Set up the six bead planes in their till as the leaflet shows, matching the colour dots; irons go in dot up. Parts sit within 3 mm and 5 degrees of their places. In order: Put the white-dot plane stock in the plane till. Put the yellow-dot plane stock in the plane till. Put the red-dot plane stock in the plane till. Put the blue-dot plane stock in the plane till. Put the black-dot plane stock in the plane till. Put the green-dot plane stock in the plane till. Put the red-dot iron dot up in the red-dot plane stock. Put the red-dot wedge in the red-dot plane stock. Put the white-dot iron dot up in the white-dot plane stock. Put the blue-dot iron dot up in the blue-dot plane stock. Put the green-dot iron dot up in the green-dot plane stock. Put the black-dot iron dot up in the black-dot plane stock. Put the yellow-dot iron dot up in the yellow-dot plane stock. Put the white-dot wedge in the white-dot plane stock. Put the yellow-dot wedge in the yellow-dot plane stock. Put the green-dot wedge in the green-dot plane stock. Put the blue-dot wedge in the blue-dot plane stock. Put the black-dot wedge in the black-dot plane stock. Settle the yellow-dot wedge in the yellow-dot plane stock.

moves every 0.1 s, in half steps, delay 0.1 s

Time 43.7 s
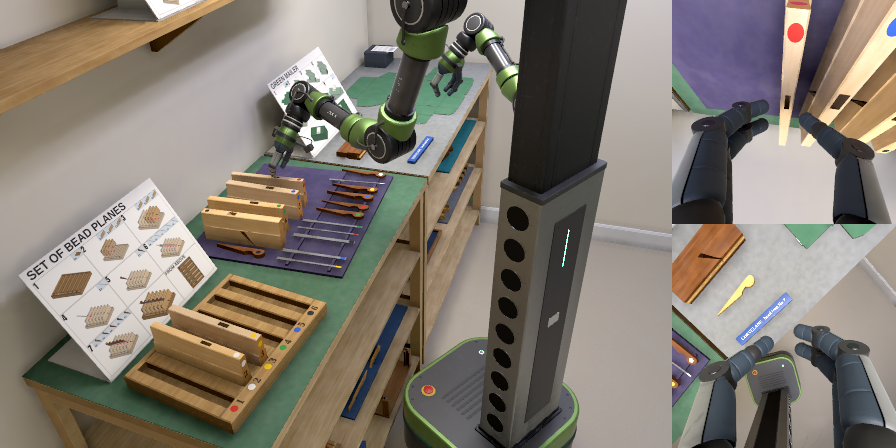C534 R578688721485594530589500545022t500480646i512519647m488519647e629669637 L441709648462591519465505406033t500525646i512476646m488476647e523664587

L464524508
L454534510
L461538509
L475538507
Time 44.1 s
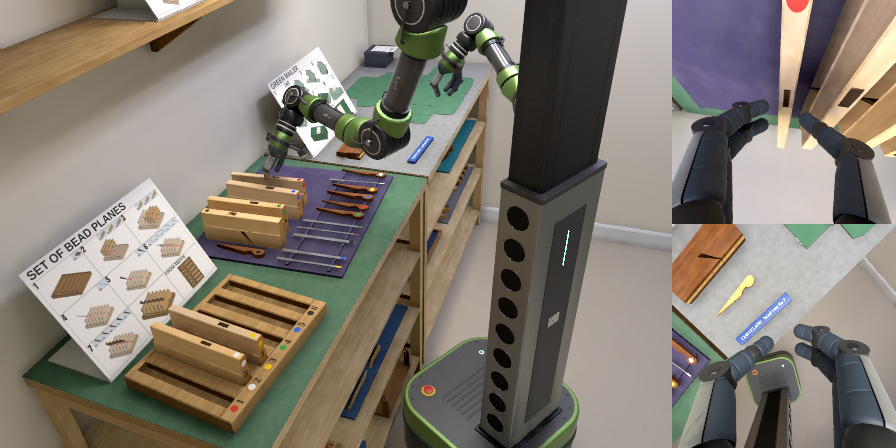C534 R578688721485594530589500545022t500480646i512519647m488519647e629669637 L434715650462591519465505406033t500525646i512476646m488476647e519661591

L488534501
L498522499
L501510498501500503500
hold
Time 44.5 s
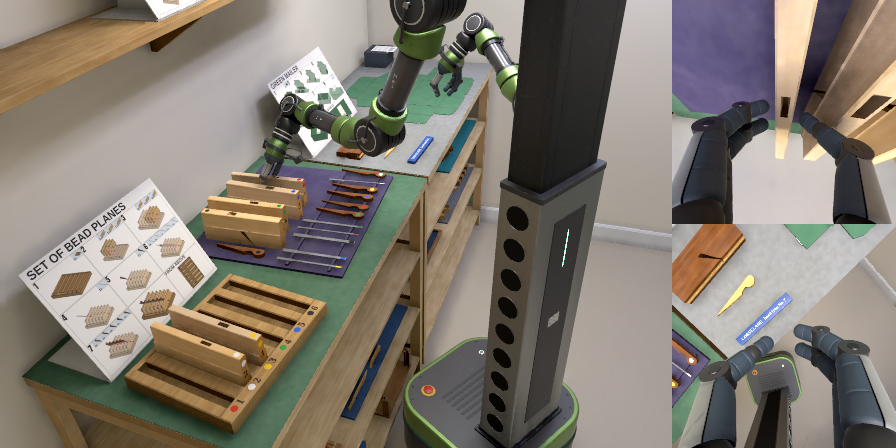C534 R578688721485594530589500545022t500480646i512519647m488519647e629669637 L432719650462591519465505406033t500525646i512476646m488476647e517661592

hold
hold
Lt500495500i500504500m500504500
Lt500494500i500505500m500505500
Lt500494500m500505500
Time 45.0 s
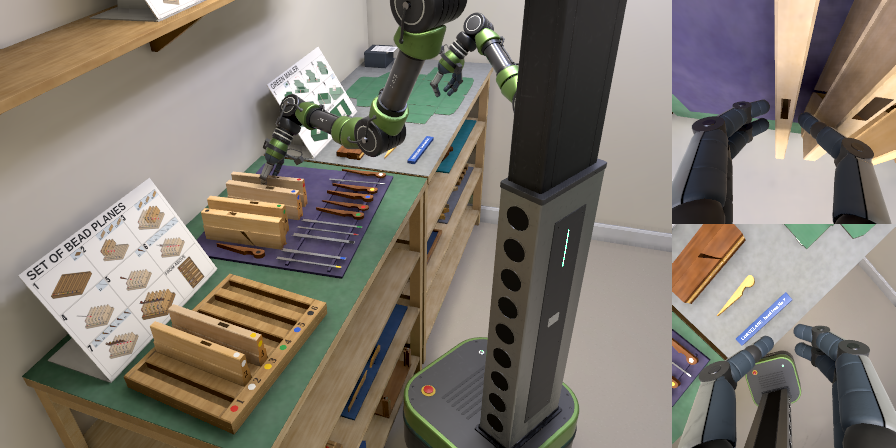C534 R578688721485594530589500545022t500480646i512519647m488519647e629669637 L432720650461590519465505406027t500522646i512478646m488478647e518661592

Lt500494500i500505500m500505500
Lt500494500i500505500m500505500
Lt500494500i500505500m500505500
Lt500497500i500505500m500505500
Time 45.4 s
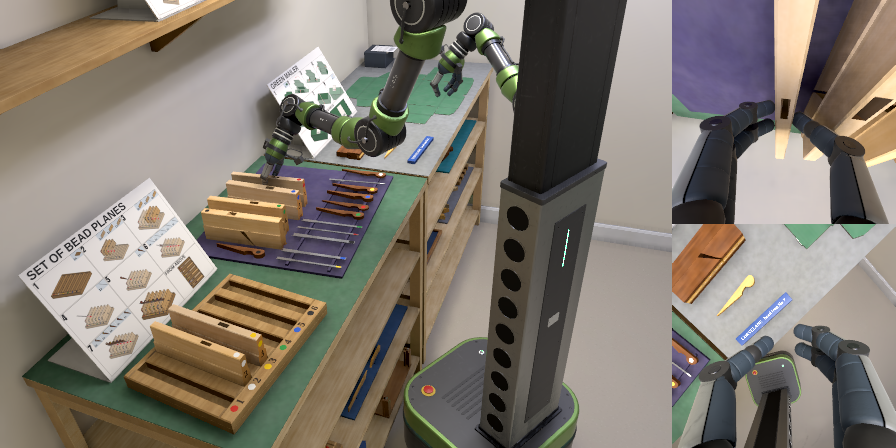C534 R578688721485594530589500545022t500480646i512519647m488519647e629669637 L432720650461590519465505406015t500516646i512483647m488483647e518661592

Lt500500499i500505500m500502500
Lt500491496i500505498m500506498
Lt500482492i500511495m500512495
L501492498t500476488i500516493m500517493
L502464496i500516493
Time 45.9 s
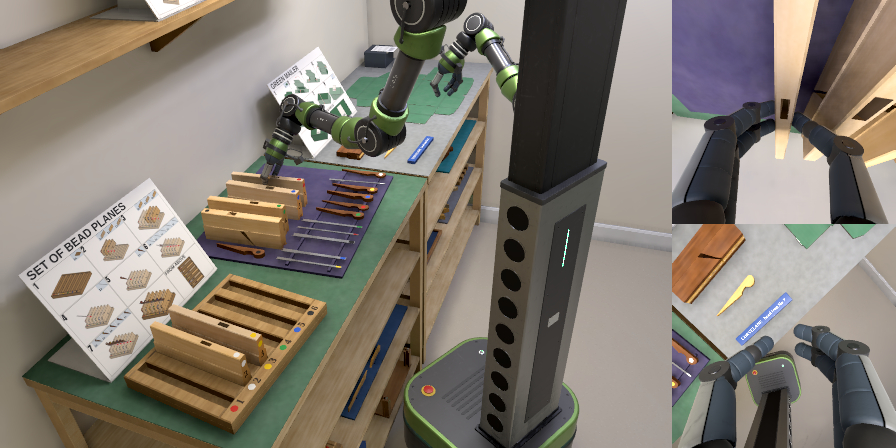C534 R578688721485594530589500545022t500480646i512519647m488519647e629669637 L432720650461590519465505406012t500514645i512485646m488485647e518661592

L501428498m500517492
L501392498500500500500t500479490
L504374495
L512378473
